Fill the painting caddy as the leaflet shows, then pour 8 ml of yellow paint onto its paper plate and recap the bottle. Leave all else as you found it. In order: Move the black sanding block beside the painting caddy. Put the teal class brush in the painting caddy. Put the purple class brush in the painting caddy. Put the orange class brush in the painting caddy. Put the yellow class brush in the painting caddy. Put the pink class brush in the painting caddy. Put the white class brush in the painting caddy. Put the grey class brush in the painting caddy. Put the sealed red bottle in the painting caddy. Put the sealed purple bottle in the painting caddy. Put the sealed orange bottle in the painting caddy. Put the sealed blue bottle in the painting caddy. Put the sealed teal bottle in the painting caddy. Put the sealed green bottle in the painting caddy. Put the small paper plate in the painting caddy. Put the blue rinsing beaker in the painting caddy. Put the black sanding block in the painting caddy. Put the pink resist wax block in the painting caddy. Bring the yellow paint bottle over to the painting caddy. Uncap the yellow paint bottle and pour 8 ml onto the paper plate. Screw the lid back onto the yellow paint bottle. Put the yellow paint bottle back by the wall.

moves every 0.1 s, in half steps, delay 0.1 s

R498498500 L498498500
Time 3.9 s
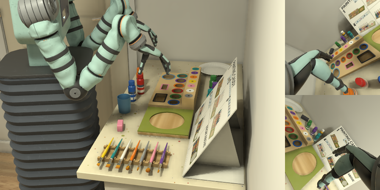C526 R504633569500600500600500503081t513490603i518589604m503590605e433643562 L496636654500600500400500497081t513510603i518411604m503411605e423644665

R489500481e491504474 L505502510500504500500e507502520
R474506455500496500500e475506433 L517508525500510500500e515504553
R464514432500492500500e457504394 L523512529500518500500e520502579
R454516416500490500500e439494371 L521512527500526498500e519496591
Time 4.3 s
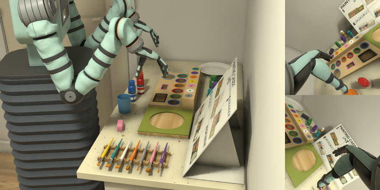C526 R501635562500600500600500505081t513490603i518589604m503590605e430644555 L499638657500600500400500503081t513510603i518411604m503411605e425644671

R451516407500488500500e426490392 L519510525500532498500e517492595
R451516407500488500500e422490430 L519510525498534500500e517484595
R451518407500488500500e422490452 L519510527498534500500e514480583
R451518409500488500500e426488462 L519510529498534500500
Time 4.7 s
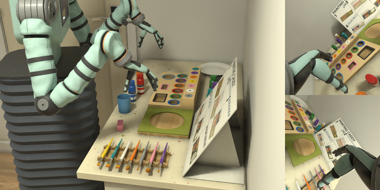C526 R490639542501600500599499514081t513490603i518589604m503590605e415643533 L504641663500600501404500526081t513510603i518411604m503411605e429643691

R456516418500490502500e439488473 L517508525498530500500
R466512432500492502500 L511504517500522500500
R478508457 L505502510500514498500
R489502483498498500500 L502500504
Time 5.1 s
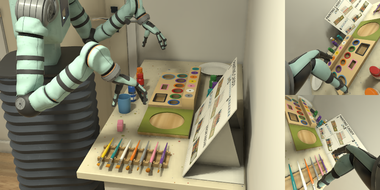C526 R482643526500600501598500521081t513490603i518589604m503590605e401640526 L507643667500600500411500545081t513510603i518411604m503410605e431639701

hold
hold
hold
hold
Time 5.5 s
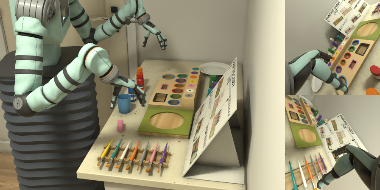C526 R481643525500600500598500522081t513490603i518589604m503590605e399640526 L507643667500600500411500546081t513510603i518411604m503411605e431639701

hold
R498494502 L496494502
hold
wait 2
E499506
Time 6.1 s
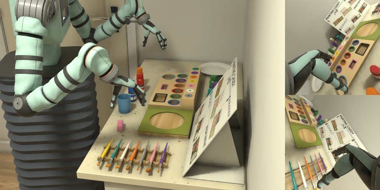C526 R481643525500600500598500522081t513490603i518589604m503590605e399639525 L507643667500600500411500546081t513510603i518411604m503411605e431639702

E498519
E497528
E497525
hold
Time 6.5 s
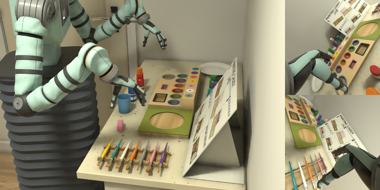C526 R481643525500600500598500522081t513490603i518589604m503590605e399639525 L507643667500600500411500546081t513510603i518411604m503411605e431639702

hold
hold
hold
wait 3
B503506497
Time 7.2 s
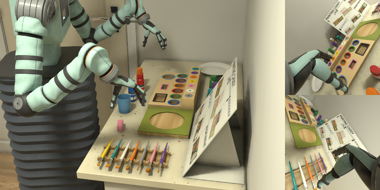C526 R481643525500600500598500522081t513490603i518589604m503590605e399639525 L507643667500600500411500546081t513510603i518411604m503411605e431639702

B509519492
B515532486
B520542481
B522546479
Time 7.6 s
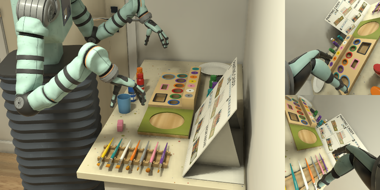C526 R481643529500600501598499519081t513490603i518589604m503590605e401639533 L511642671501600501412500548081t513510603i518411604m503410605e436639709

B522545480
B519538483
B513527488
B505512494
